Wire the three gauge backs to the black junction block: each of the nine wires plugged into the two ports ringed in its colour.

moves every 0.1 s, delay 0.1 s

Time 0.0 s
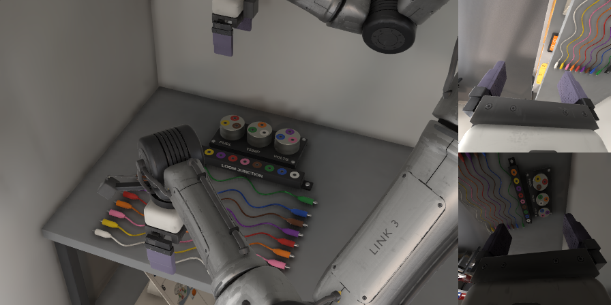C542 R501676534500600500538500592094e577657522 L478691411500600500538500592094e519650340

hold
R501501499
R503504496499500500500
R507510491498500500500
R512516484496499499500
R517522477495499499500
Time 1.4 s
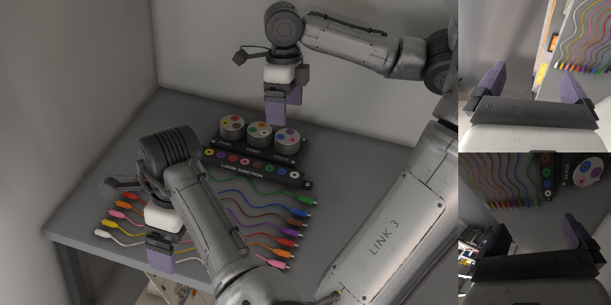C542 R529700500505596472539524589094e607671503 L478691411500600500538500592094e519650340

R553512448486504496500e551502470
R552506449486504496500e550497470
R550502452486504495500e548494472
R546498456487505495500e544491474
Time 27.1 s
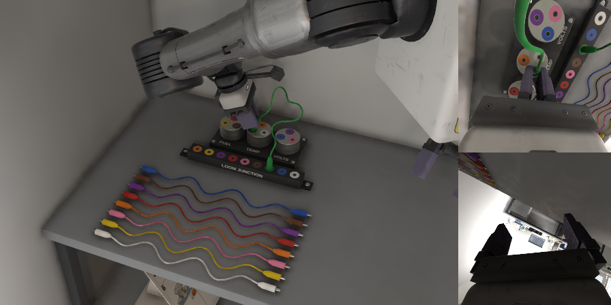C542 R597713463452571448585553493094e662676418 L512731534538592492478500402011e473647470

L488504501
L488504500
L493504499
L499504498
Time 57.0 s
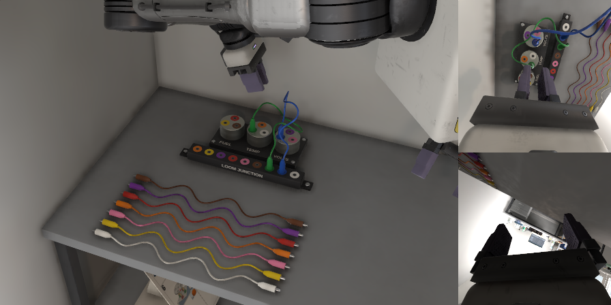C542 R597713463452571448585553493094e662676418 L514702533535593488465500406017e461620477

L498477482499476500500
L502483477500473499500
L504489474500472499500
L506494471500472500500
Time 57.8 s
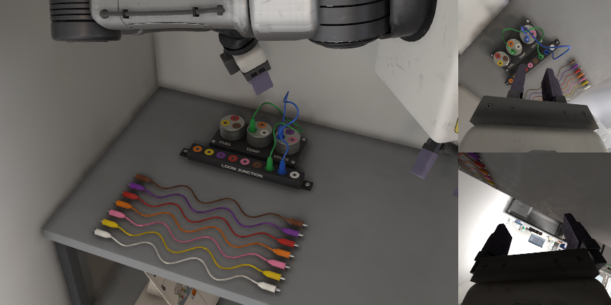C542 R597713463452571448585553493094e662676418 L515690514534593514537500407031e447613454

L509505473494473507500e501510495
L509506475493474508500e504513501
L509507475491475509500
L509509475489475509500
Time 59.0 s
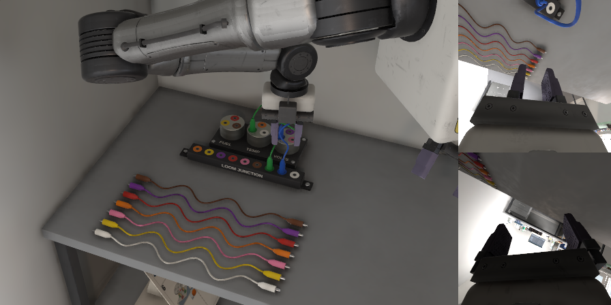C542 R597713463452571448585553493094e662676418 L526702484500599487600499493031e455632458

L509518486487476498500
L507519487487476497500
L507520490487475496500
L506521490488475494500
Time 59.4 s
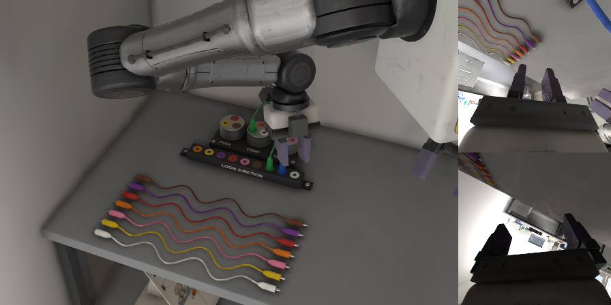C542 R597713463452571448585553493094e662676418 L530710478510595470596499529031e457638456

L506521491488476493500
L505522492489476492500
L505522494490476492500
L504522495491475491500
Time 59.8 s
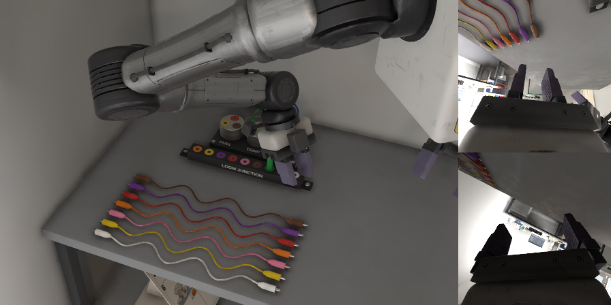C542 R597713463452571448585553493094e662676418 L532719474531586460579499561031e458643449

L503522496492475490500
L502522497493476489500e502509482
L502521498494478489500
L501516499496483492500
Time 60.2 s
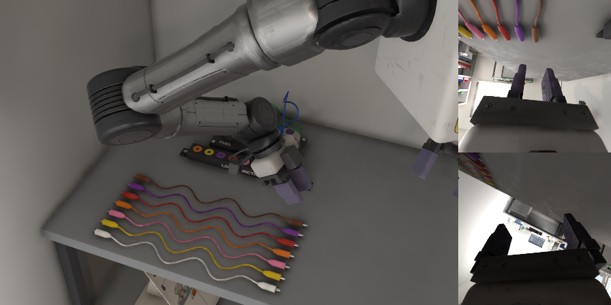C542 R597713463452571448585553493094e662676418 L534728472556575466552499585031e459647441

L501511498497489495500
L501505500499495497500
L500502501500498499500
hold
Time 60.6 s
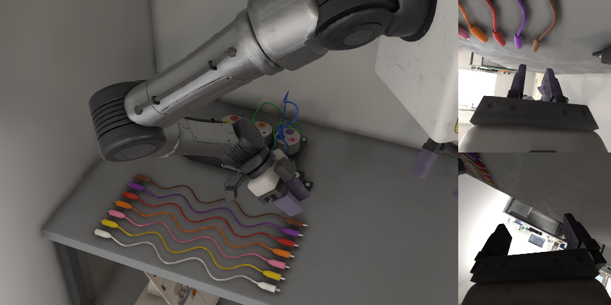C542 R597713463452571448585553493094e662676418 L534733471568568473536500593031e460650436

hold
L500503499500501500493
L500507498
L501513497500502500500
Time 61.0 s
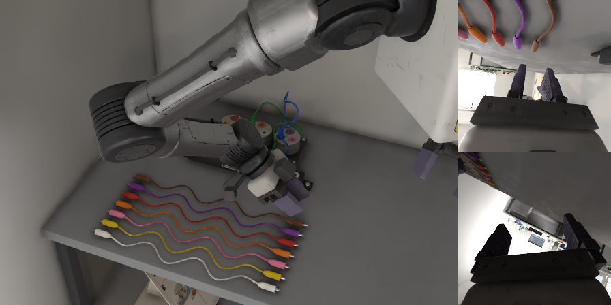C542 R597713463452571448585553493094e662676418 L534734472568568474536500593031e460650436

L500517497
L500517498500502500500
L499514499
L500510500
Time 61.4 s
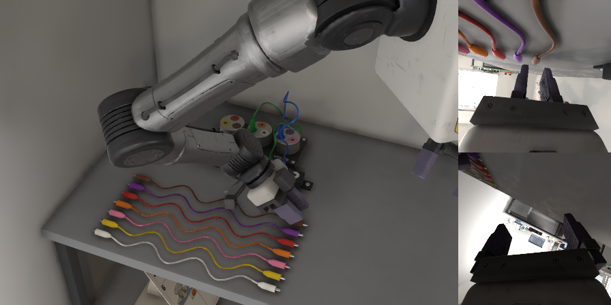C542 R597713463452571448585553493094e662676418 L534740470568568472538500592024e463654437

L500507500
hold
hold
hold
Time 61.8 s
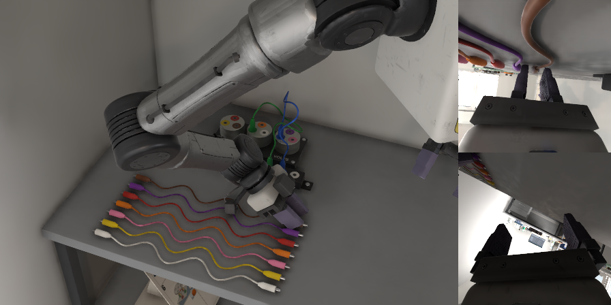C542 R597713463452571448585553493094e662676418 L534743470568568472539500592024e465656437

L499500500500500500476
hold
hold
hold
hold
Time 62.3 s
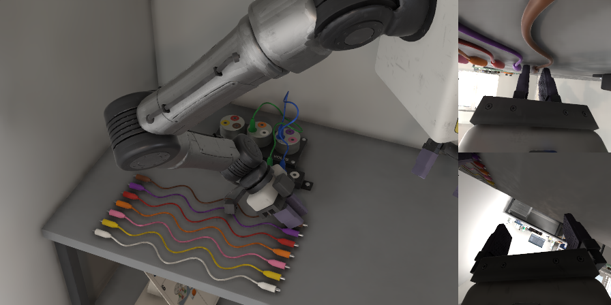C542 R597713463452571448585553493094e662676418 L534743471568568472539500592015e465656437

hold
hold
hold
L500496500500500501500
L500490501501501502500
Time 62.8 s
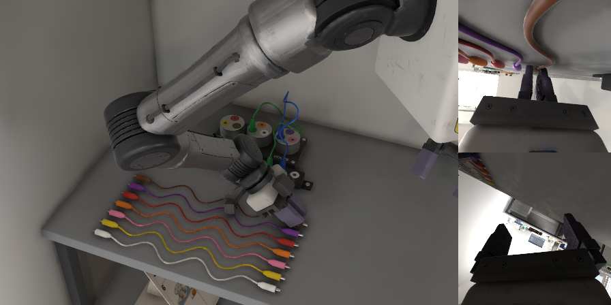C542 R597713463452571448585553493094e662676418 L534743470567568472539500592011e465656437

L499483503503506505500
L498478505504511508500
L497475509507515512500
L495476511509519515500
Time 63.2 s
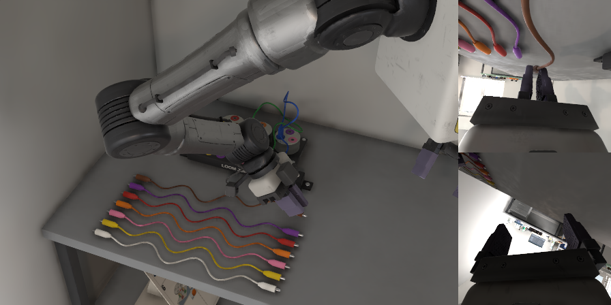C542 R597713463452571448585553493094e662676418 L534735472558575469548499587011e462651439

L493479514510520515500e495485525
L491482517511520514500
L490485518513521514500
L489488518514521513500
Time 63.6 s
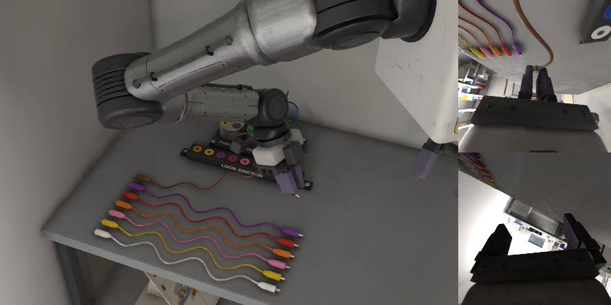C542 R597713463452571448585553493094e662676418 L530727478531590469572499570011e459645448

L489491519515520511500
L488492519516520510500
L488494519516520509500
L488496519517520508500
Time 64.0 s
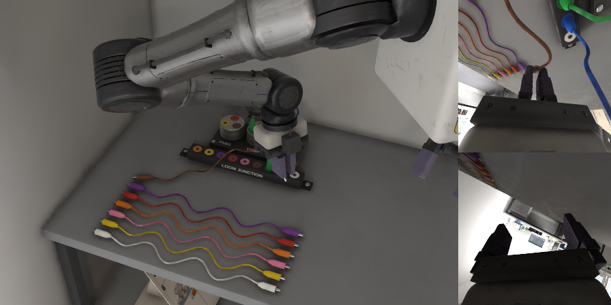C542 R597713463452571448585553493094e662676418 L526723486508599486589499545011e459642454

L488498519518521507500
L487499519518521505500e495492499
L487500519518520503500e493491496
L488502519518520502500e493493492
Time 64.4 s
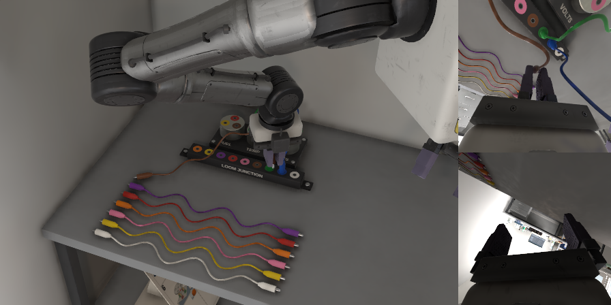C542 R597713463452571448585553493094e662676418 L520722495499599510599499516011e458639455

L488505520518521501500e494495492
L489509522515520500500
L490513524511516499500
L493517524507512499500
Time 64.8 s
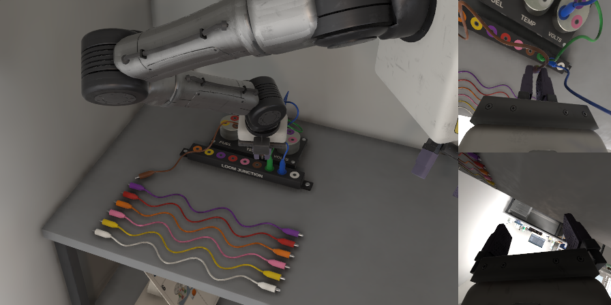C542 R597713463452571448585553493094e662676418 L516725503505594533599500487011e455636452

L497519517
L499519509501502500500
L500515503
L500509501
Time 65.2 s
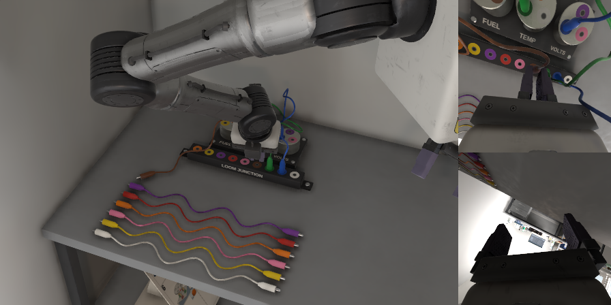C542 R597713463452571448585553493094e662676418 L514733510508593536598500478011e458639455

L499504500
hold
hold
hold
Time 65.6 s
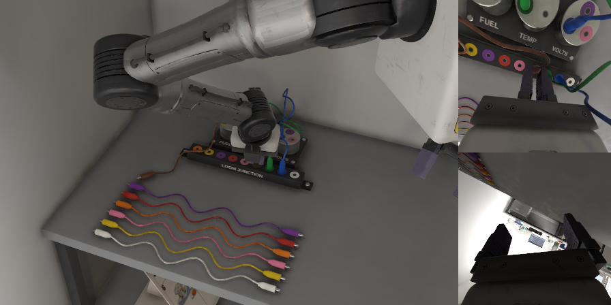C542 R597713463452571448585553493094e662676418 L514734510508593537598500479011e459641455

L500502500
L500505499
L500506499
L499505499
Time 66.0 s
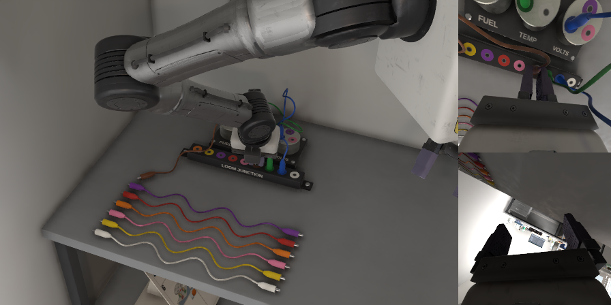C542 R597713463452571448585553493094e662676418 L514736509508593536598500479011e459641455

L499504498
L498504496
L498505493
L498505491
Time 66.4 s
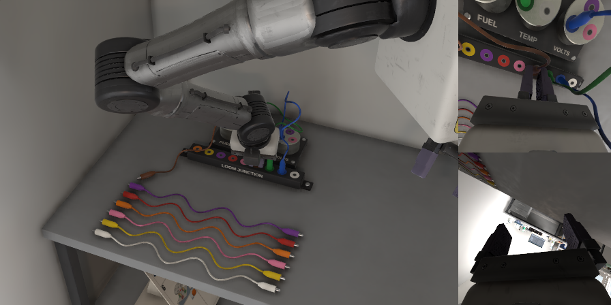C542 R597713464452571448585553493094e662676418 L514736509509592538598500478011e459642454

L498504488
L497505487
L498505492
L499504498
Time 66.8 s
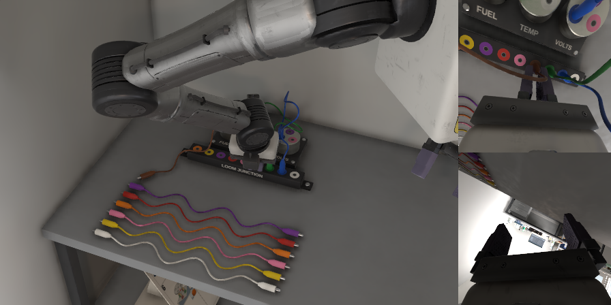C542 R597713463452571448585553493094e662676418 L513736507509592538598500478011e458642452

Le502499506
hold
hold
hold
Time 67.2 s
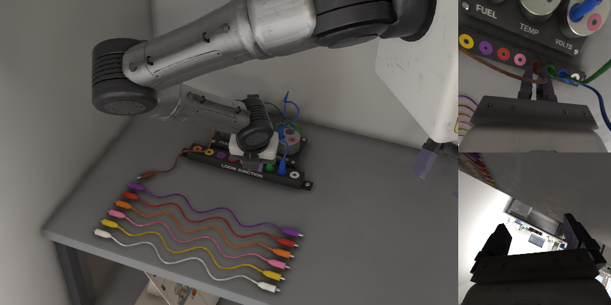C542 R597713463452571448585553493094e662676418 L513736507509592537598500478011e458641452

L500506499
L499509499
L499510499
L499512498
hold
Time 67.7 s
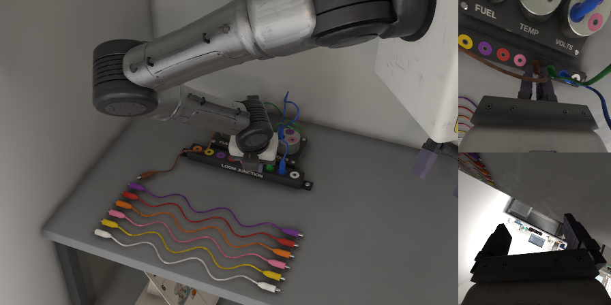C542 R597713463452571448585553493094e662676418 L513737507509592538598499478011e459642452

hold
hold
L500504499
L500501500498500501510
L500500500499500501506
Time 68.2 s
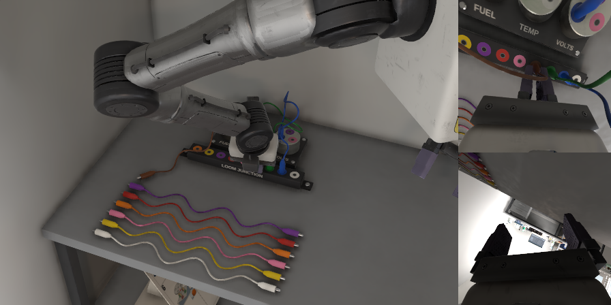C542 R597713463452571448585553493094e662676418 L513738507509592538598500478011e459642452

hold
hold
hold
hold
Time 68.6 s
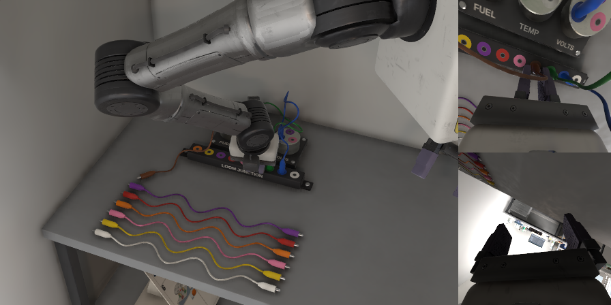C542 R597713463452571448585553493094e662676418 L513738507508593537598500478017e459642453

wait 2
L500496499
L499490496499500500500
L496483492498501500500
L493478488496503501514
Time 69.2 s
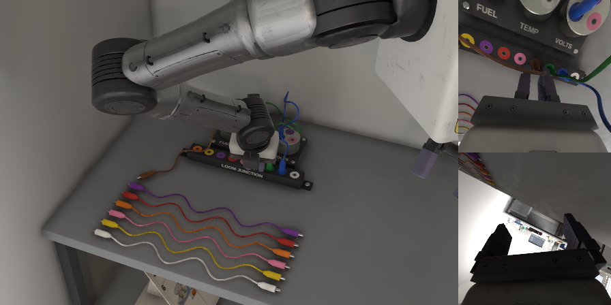C542 R597713463452571448585553493094e662676418 L513735506508593536598500478017e458641452

L486476484491506502500
L478477482486510504500e484464508
L468480485482514507500
L461484489479516508500
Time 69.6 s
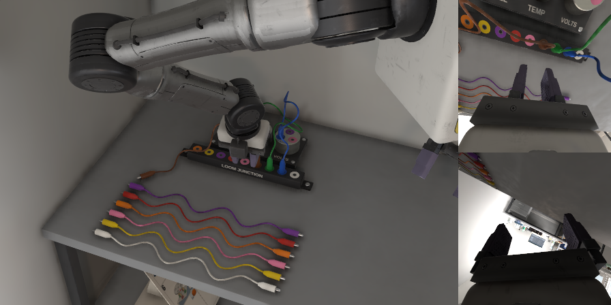C542 R597713463452571448585553493094e662676418 L506725499507597521595501468031e452630452

L456489495479516509500
L453493500479517511500e501481517
L453497505480517512500e505492517
L454500507480516513500
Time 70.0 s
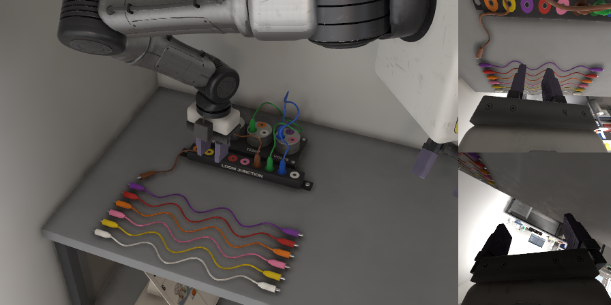C542 R597713463452571448585553493094e662676418 L487721498494599492584501446031e450618459

L455503509481516515500
L455505511483517516500e514510520
L457509511484517517500e517516520
L459514509484516518500e521522520
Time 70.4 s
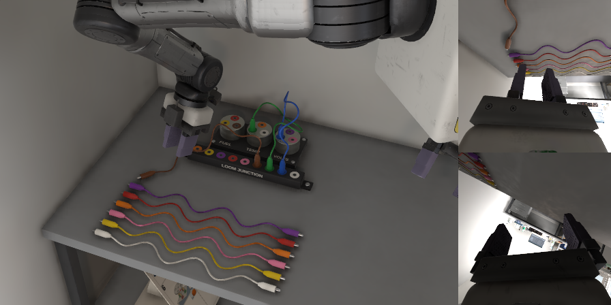C542 R597713463452571448585553493094e662676418 L469722502469591471569500427031e454619467

L465519509486516518500e524528519
L470522507488515517500e525532514
L479520504491512514500e522529508
L488515503495508510500e517521505
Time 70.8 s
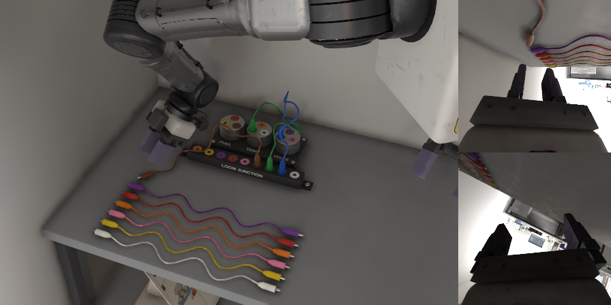C542 R597713463452571448585552493094e662676418 L455730505442574465552499414031e463629474

L495508502498505505500
L498503501
L499500500
hold
